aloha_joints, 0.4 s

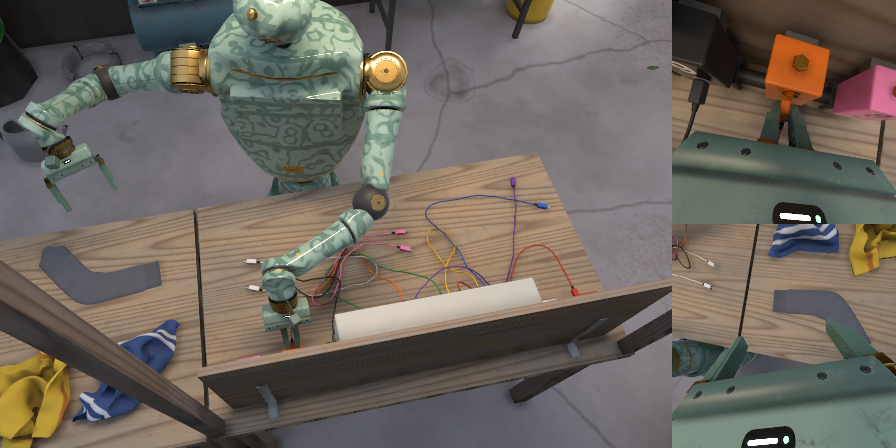R joints -28 60 60 116 130 -113 7, 341 -491 264, 42 30 -86, 58 -82 0, 110. L joints 65 1 -67 59 47 -91 98, 646 40 84, 55 14 -82, 26 -96 1, 13. Torso joints 348. Base. Camera 988 181 1320, -49 -4 -87, -6 100 -1
[1.130, 0.018, -1.175, 1.024, 0.812, -1.590, 1.703, 0.12, -0.494, 1.054, 1.048, 2.033, 2.271, -1.971, 0.119, 1.00, 0.348, 0.000, 0.000, 0.000]

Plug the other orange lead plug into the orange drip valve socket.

[1.127, 0.022, -1.177, 1.034, 0.811, -1.591, 1.700, 0.25, -0.495, 1.054, 1.048, 2.034, 2.271, -1.971, 0.119, 1.00, 0.348, 0.000, 0.000, 0.000]
